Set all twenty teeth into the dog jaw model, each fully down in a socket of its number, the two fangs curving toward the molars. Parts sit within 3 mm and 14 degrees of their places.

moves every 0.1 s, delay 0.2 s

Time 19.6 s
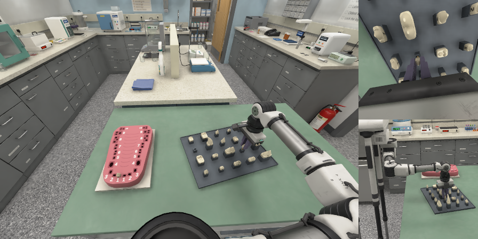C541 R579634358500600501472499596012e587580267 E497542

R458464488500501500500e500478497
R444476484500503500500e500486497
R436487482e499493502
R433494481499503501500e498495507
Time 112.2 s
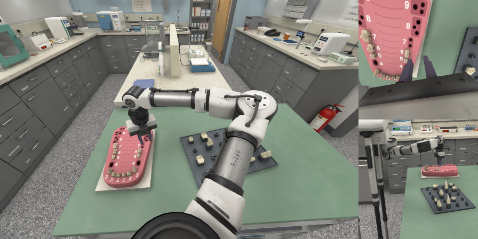C541 R463620350500600501587500550028e546554321 E497542

R571501494500476500500e548511449
R571500494500475500500e542511447
R572500494500475499500e536511446
R572500494500476499500e530510446
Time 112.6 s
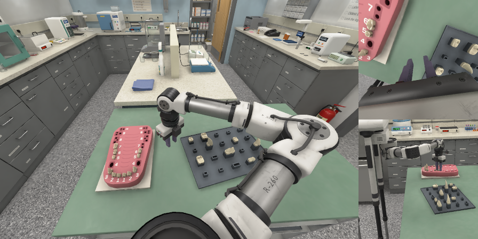C541 R492621348499600501565500576028e568559303 E497542

R571500494500476499500e525513448
R571500494500476499500e520512450
R571500494500476499500e515512454
R572500494500476499500e511509457
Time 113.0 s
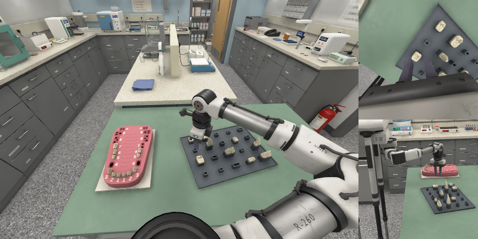C541 R525620346500600501531499595028e584565275 E497542

R571501494500476500500e508508461
R571501494500476500500e505507467
R571502494500476499500e504509471
R569505494500478499500e502507479
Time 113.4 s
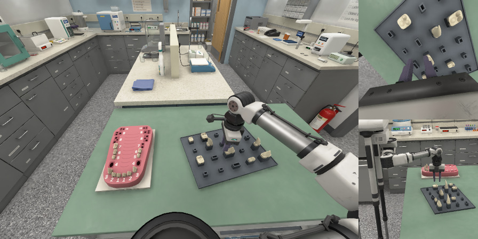C541 R551621344500600500503500600028e587568262 E497542

R564508495500482499500e501506484
R549514497500488499500
R532517498
R515517499
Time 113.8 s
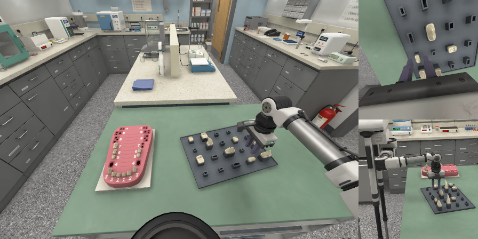C541 R580623342500600500473500596028e589571251 E497542

R505514500
R500508500
hold
hold
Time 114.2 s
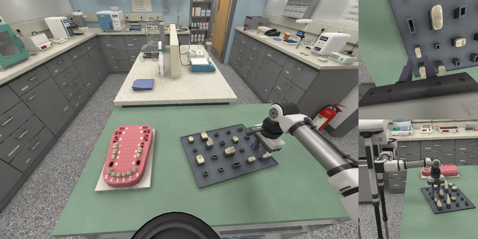C541 R584628342500600500472500596028e589574251 E497542

hold
R500509501501499500500
R499518501
R499525500500499500500e501510499
R499525500
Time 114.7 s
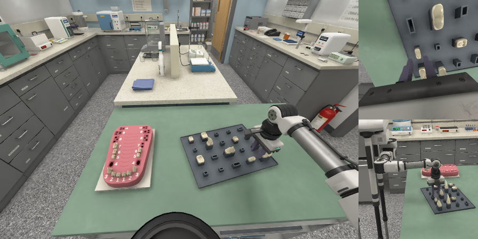C541 R584631342500600501472500596028e589575251 E497542

R499521500
R499514500
R500506500
hold
